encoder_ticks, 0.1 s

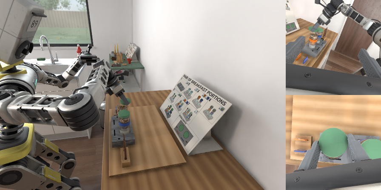R joints 101 51 -87 116 -105 87 68, 483 -193 188, 47 -3 -88, -5 -100 0, 55. L joints 41 40 -3 98 -49 89 -40, 409 183 312, -8 -99 -7, -99 7 8, 110. Torso joints 397. Base. Camera 226 -802 544, 47 77 -44, 86 -51 2
3200,2625,1057,3364,854,3034,2822,55,2514,2509,2018,3168,1485,3056,1592,110,397,0,0,2048

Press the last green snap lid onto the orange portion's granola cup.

3188,2626,1058,3398,849,3037,2851,43,2514,2509,2018,3168,1485,3056,1592,110,397,0,0,2048
